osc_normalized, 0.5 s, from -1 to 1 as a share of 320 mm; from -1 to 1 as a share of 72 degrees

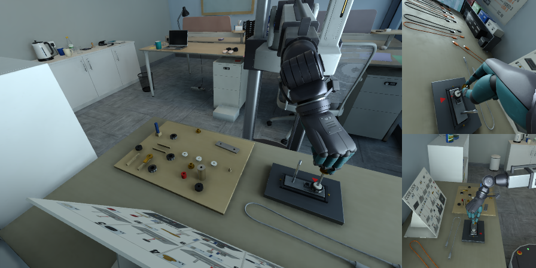R 668 193 110, -6 7 -100, 71 71 1, 0, tips 15 39 122, 16 62 122, 7 33 75, -8 29 68, -17 31 60. Base. Camera 1068 87 443, -70 -40 -59, -46 89 -6

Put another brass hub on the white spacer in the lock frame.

[0.000, 0.000, -0.065, 0.000, 0.000, 0.000, 1.00, 0.003, 0.017, -0.007, 0.001, -0.015, -0.005, 0.000, 0.001, -0.010, 0.001, 0.000, -0.007, 0.001, -0.001, -0.009, 0.000, 0.000, 0.000]
